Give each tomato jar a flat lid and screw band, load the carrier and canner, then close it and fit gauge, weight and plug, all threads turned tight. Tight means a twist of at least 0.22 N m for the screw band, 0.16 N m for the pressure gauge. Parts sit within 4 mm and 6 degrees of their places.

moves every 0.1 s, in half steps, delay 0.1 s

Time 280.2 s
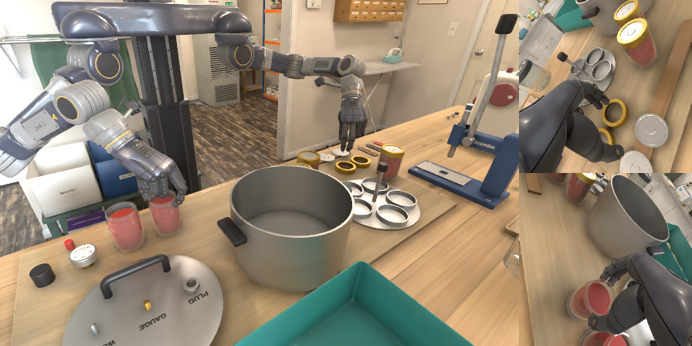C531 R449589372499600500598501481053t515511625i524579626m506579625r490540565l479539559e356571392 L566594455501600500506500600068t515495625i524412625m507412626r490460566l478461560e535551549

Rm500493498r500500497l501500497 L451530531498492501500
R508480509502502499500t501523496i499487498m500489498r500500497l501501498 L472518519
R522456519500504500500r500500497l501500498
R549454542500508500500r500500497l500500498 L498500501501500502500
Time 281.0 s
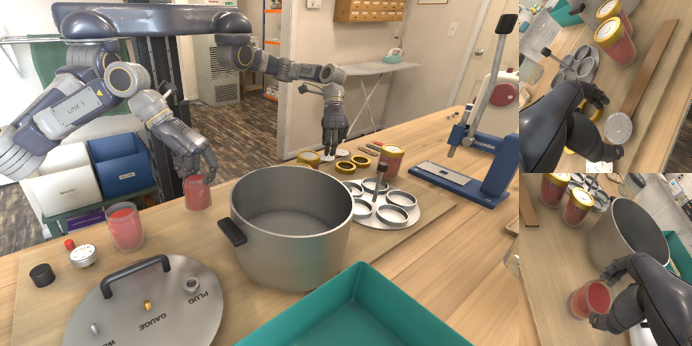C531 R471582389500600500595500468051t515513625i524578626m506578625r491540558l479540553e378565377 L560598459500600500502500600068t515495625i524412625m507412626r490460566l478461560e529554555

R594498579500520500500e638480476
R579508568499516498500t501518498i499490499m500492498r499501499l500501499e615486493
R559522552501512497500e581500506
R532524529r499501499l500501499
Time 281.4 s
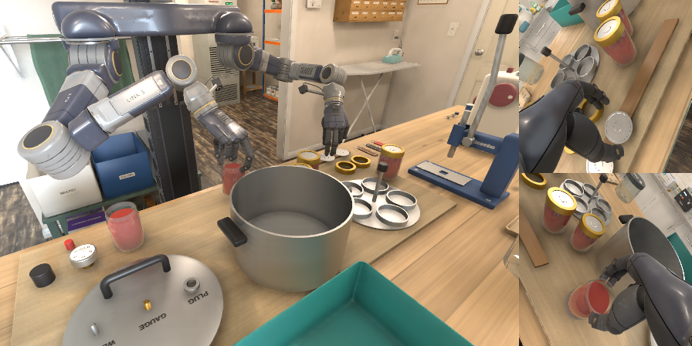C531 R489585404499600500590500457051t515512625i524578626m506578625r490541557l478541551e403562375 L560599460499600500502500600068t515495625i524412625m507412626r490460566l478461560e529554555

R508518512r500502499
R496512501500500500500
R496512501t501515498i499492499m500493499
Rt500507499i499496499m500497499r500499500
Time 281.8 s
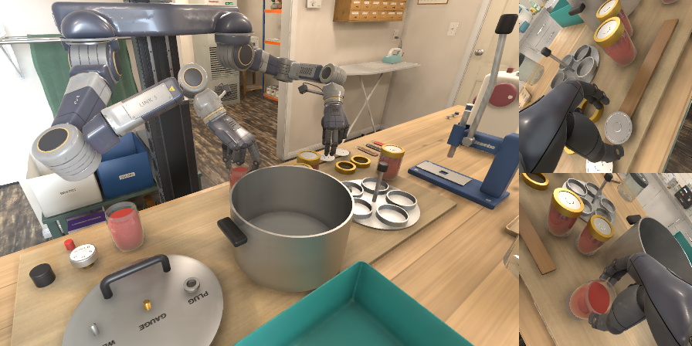C531 R490589405500600500590500456051t515512625i524578626m506578625r490543556l478542551e404564376 L559598459500600500502500600068t515495625i524412625m507412626r490460566l478461560e529554555

R498500501500498500500t500499500i500501500m500501500
R498492501t500499500i500502500m500502500
R497482499t501498500i500503500m500503500
R496482501t501497500i500504500m500504500
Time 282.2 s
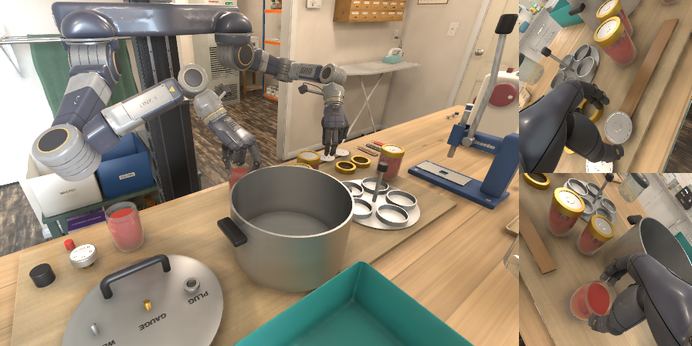C531 R490587405499600500590501457056t515509624i524580626m506580625r490542556l478542551e404564376 L560598460499600500502500600068t515495625i524412625m507412626r490460566l478461560e529554555

R497490502t500493500i500509500m500509500r500500503l500500502
Rt500496500i500507500m500507500r500499504l500499503
Rr500499507l501498506
Rt500501500l500499503
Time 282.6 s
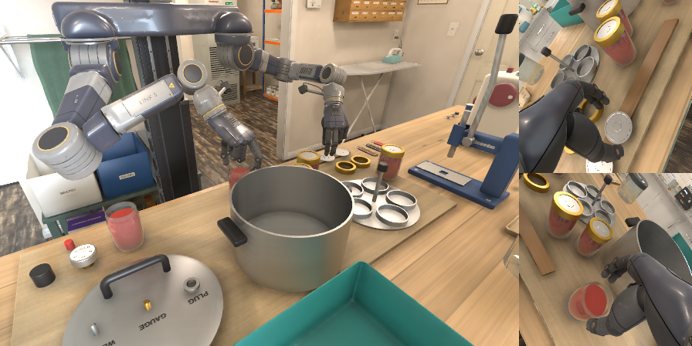C531 R490586405499600500590501457069t515504624i524588626m506588625r490541560l478541554e405563376 L560598460499600500502500600068t515495625i524412625m507412626r490460566l478461560e529554555

Rr500499504
Rr500500502l500500502
R496498498r500500502 L496498501
Rr500500502
Rl500500501
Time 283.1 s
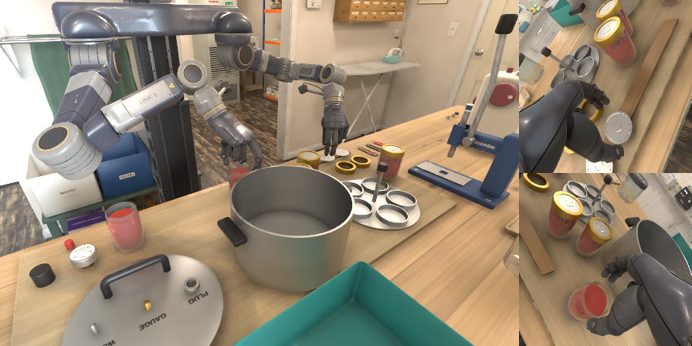C531 R490586405499600500590501457068t515505624i524588626m506588625r490540565l478540557e405563375 L559598459500600500502500600068t515495625i524412625m507412626r490460566l478461560e529554555

Rl500500501
hold
R496490501t500494500i500506500m500506500 L497504499
R489464495502500496500l501499501 L502516499501500497500
R476444482508500490500m500505500 L503528498501502497500
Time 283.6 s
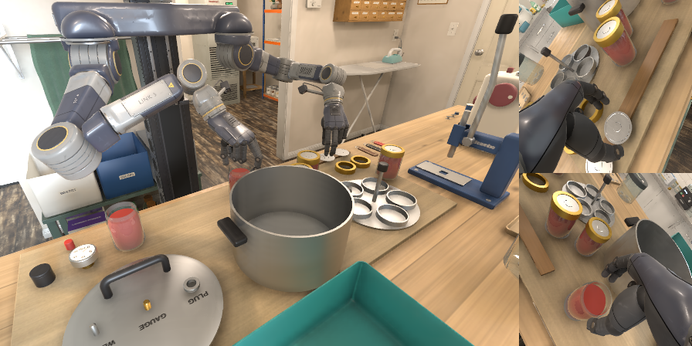C531 R490584405500600500590500457074t515502625i524592626m506591625r490540566l478540559e404562375 L560599459500600500502500600068t515495625i524412625m507412626r490460566l478461560e528555554

R444452456519504478500e402524505 L502530499
R417466433529506468500e347562534 L499526498t500495500i500505500m500505500
R403474423536506464500e341582572 L496518501t500490500
R402478421539506464500e372580593 L497512502i500505500m500505500
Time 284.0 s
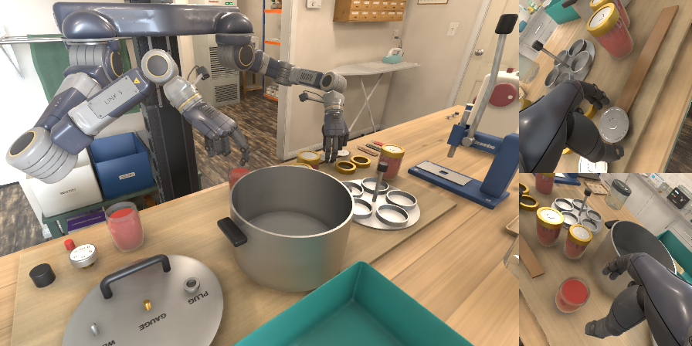C531 R477575394518597517588492453080t515499624i524594626m506594625r490540566l479539559e377573383 L560606459500600500503500600063t515492625i524415625m507414626r490460566l478461560e528558553

R406482421538508467500e408566593 Lt500497500i500505500m500505500
R409482421540508471500e441548580 Lt500502500i500505500m500502500
R407482422542506472500e463532560 Lt500499500i500501500r500500499l501500499
R407484422543506474500e476518540 Li500499500r500499498l501499498
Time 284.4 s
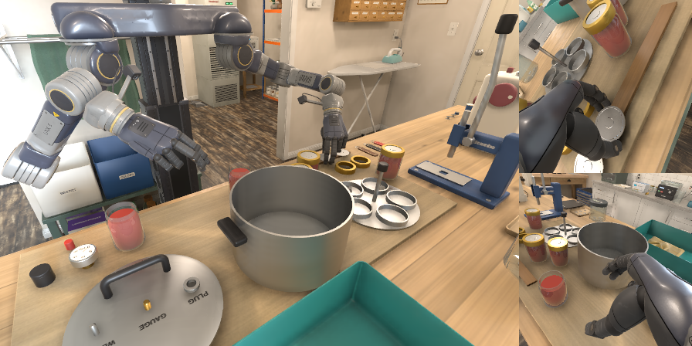C531 R458570378542580542582486445080t515499624i524594626m506594625r490540566l479539559e362585401 L560607459501600500503500600056t515489625i524419626m507418626r490460566l478461560e528558553

R408484424545506477500e483504518 Lt501496500i500499500r500500497
R410484426546504479500e485492503 L497492499i500501500r500500497l500499498
R413484428544504480500e487484492 L493464497r500500498
R422486437540506485500e488480486 L483434489t500497500
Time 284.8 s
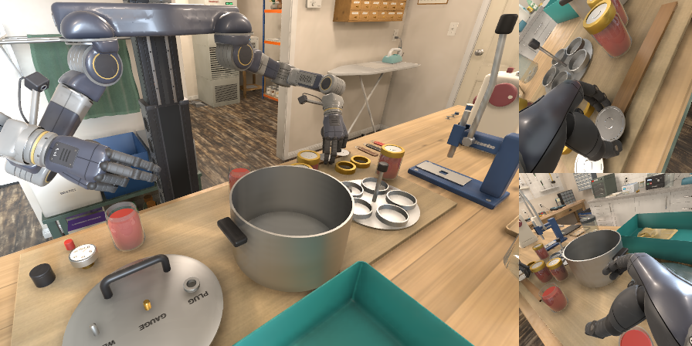C531 R438566362557553563577491437080t515499624i524594626m506594625r490540566l479539559e359584403 L560606459500600500503500600055t515488625i524418626m507418626r490460563l479460557e528557554

R439490452532504491500e490482485 L461424471500498500500
R459492467522502493500e494486487 L437424453500496500500
R481496486511502498500 L427428445
L423434443500498500500e548450463
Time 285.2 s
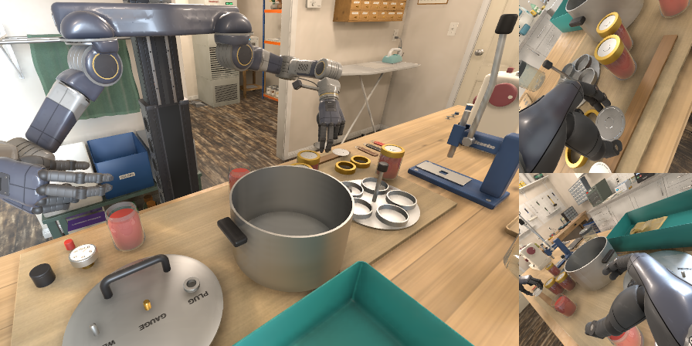C531 R427563352562534570575499434080t515499624i524594626m506594625r490540566l479539559e357581400 L550589451501600500501500600055t515488625i524418626m507418626r490460563l479460557e535548551

R499500503500500500500 L420442441500496500500e553446450
R499498503 L417452437e555456435
L414472432498496501500e555466417
L408492431498494501500e555470406
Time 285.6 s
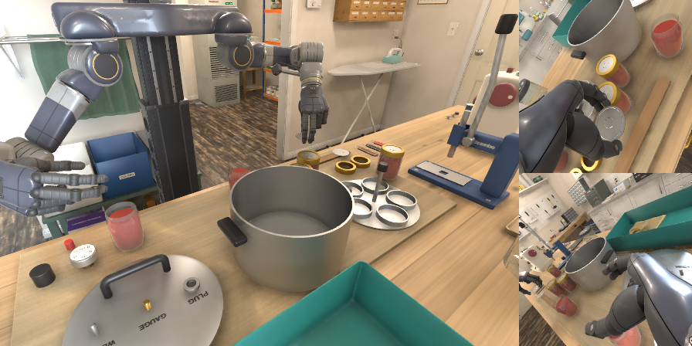C531 R427563352562534570575499434080t515499624i524594626m506594625r490540566l479539559e357581400 L532578437501600500499500600055t515488625i524418626m507418626r490460563l479460557e547537537

L407502430
L407502430500496500500
L407502430500496500500
L407502430498496501500e514484351
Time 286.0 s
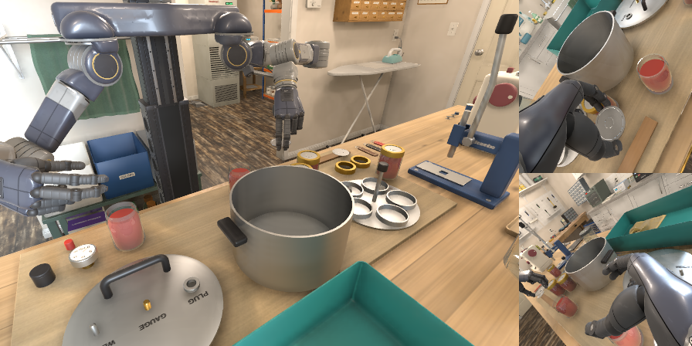C531 R427563352562534570575499434080t515499624i524594626m506594625r490540566l479539559e357581400 L512578422501600501496499600055t515488625i524418626m507418626r490460563l479460557e556533508

L410504433498496501500e499484354
L420504441497496499500e484492369
L437508456e482500401
L458508473498498501500
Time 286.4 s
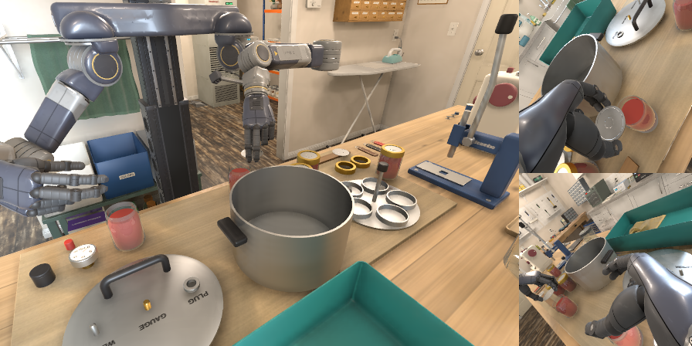C531 R427563352562534570575499434080t515499624i524594626m506594625r490540566l479539559e357581400 L493579407501600500494500600055t515488625i524418626m507418626r490460563l479460557e554531480

L481504489
hold
R502498503
hold
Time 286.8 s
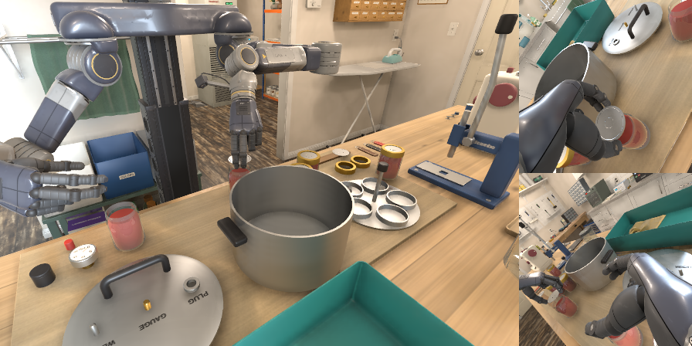C531 R427563352562534570575499434080t515499624i524594626m506594625r490540566l479539559e357581400 L490580405501600500493500600055t515488625i524418626m507418626r490460563l479460557e553531477

L499500503
hold
R502498503
R503498505
hold
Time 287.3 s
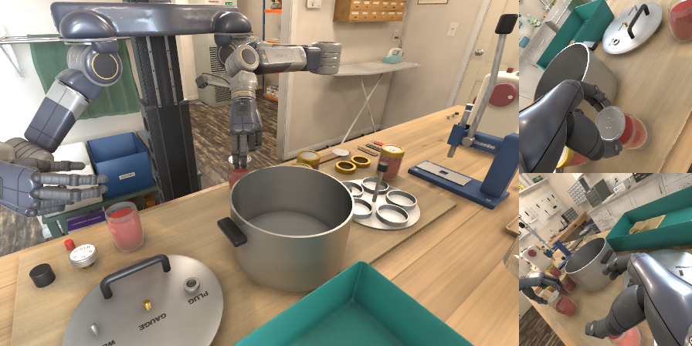C531 R427563352562534570575499434080t515499624i524594626m506594625r490540566l479539559e357581400 L490580405500600500493500600055t515488625i524418626m507418626r490460563l479460557e553531477

hold
hold
L499514506
L498528511t499497500
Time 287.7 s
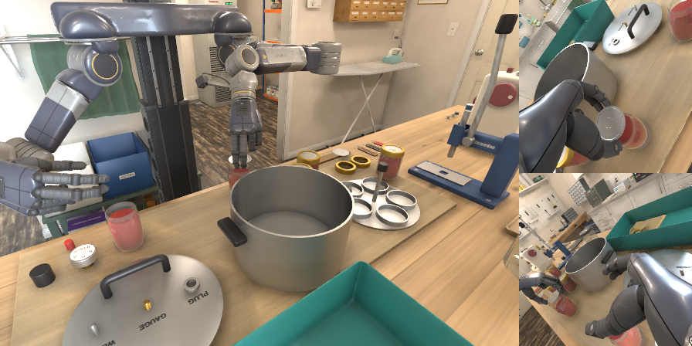C531 R427563352562534570575499434080t515499624i524594626m506594625r490540566l479539559e357581400 L489582405500600500493500600055t515488625i524418626m507418626r490460563l479460557e553532477

L498530508
L499522506t499498500
L499510503t500499500i500501500
L501500502500498500500t501501500i500499500m500499500
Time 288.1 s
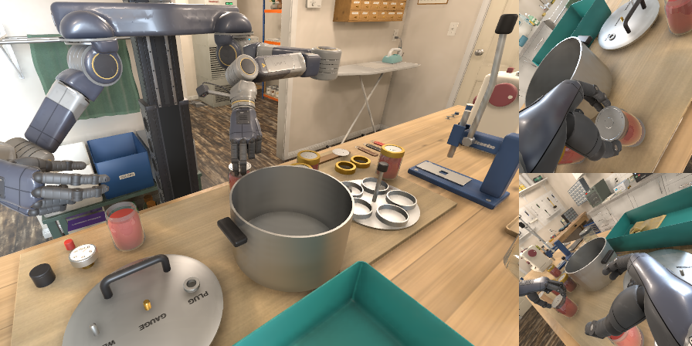C531 R427563352562534570575499434080t515499624i524594626m506594625r490540566l479539559e357581400 L489587406500600500493500600055t514488625i524418626m507418626r490460563l479460557e553535477

L501488502t501502500i500497500m500498500
L502476503t501501500i500499500m500499500
L514462510500498500500t500502500i500498500m500498500e507472514
L534454518500496500500t500508500i500493500m500492500r500500502l500500501
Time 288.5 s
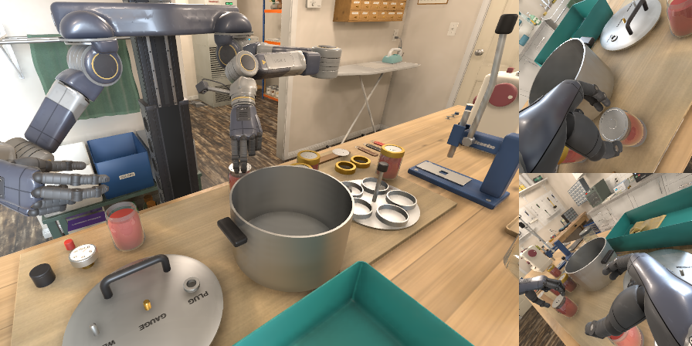C531 R427563352562534570575499434080t515499624i524594626m506594625r490540566l479539559e357581400 L491582406500600500492500600058t515489625i524416626m507416626r490460563l479460557e553532478

L564468532500494500500l500500502
L592488544500492500500r500500502l500501502
L604496551500492500500r500500502e511506625
L605498550500492500500e500502623
